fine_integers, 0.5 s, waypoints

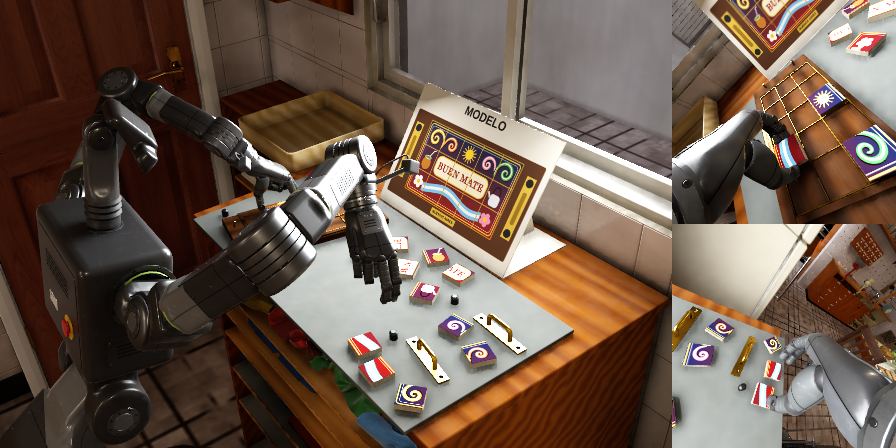R 413 -381 1035, 0 0 -100, -32 -95 0, 59, tips 15 10 125, 23 83 125, 6 83 126, -10 40 66, -21 39 59. L 476 117 926, -5 -3 -100, -98 20 4, 44, tips 16 -17 124, 24 -76 125, 6 -76 125, -10 -43 56, -22 -42 51. Base. Camera -169 -1190 1811, 44 71 -54, 83 -56 -7
41318,-38090,103490,30960,-5166,-8,5855,1488,977,12455,2341,8326,12536,621,8339,12561,-1005,3998,6558,-2138,3890,5933,47626,11695,92584,19538,-23912,-119,4411,1614,-1698,12445,2395,-7625,12528,598,-7593,12495,-1023,-4298,5592,-2200,-4195,5057,0,0,0

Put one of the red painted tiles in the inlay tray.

41313,-38081,103499,30966,-5167,-4,5888,1494,966,12455,2342,8308,12536,620,8322,12558,-1008,4007,6571,-2108,3890,5933,47626,11717,92568,19520,-23939,-131,5313,1628,-1112,12455,2398,-8166,12529,602,-8147,12507,-1029,-4211,5739,-2132,-4114,5126,-10,-21,-2
